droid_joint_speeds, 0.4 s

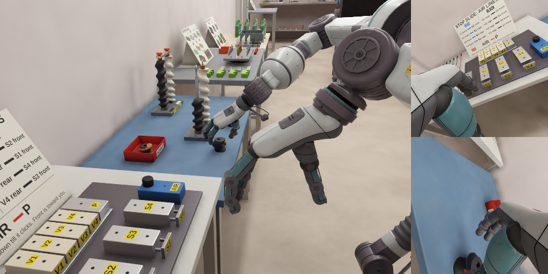R joints 90 83 -90 124 20 -54 41, 611 -474 83, 15 -48 -87, 95 32 -1, 71, tips 22 12 153, 34 104 154, 9 104 154. L joints 77 87 -40 139 66 -75 54, 543 345 329, 0 0 -100, -100 0 0, 119, tips 22 14 152, 30 -130 154, 6 -130 154. Torso joints 421. Base. Camera 650 850 664, 2 -92 -40, -100 0 -4

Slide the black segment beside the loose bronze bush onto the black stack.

[-0.10, -0.03, -0.02, -0.16, -0.12, 0.14, 0.08, 0.40, 0.000, 0.000, 0.000, 0.000, 0.000, 0.000, 0.000, 0.000, 0.000, 0.00, 0.00, 0.00, 0.00, 0.00, 0.00, 0.00, 0.00, 0.000, 0.000, 0.000, 0.000, 0.000, 0.000, 0.000, 0.000, 0.000, 0.000, 0.000, 0.000, 0.000]
